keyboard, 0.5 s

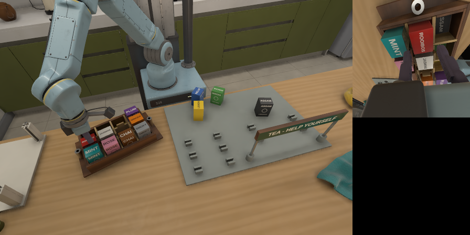R -306 453 352, -1 100 0, -52 0 86, 43. Base. Camera 555, -4 72 69, 100 6 0

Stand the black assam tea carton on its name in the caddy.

> d104 r23 w28 q7 z3
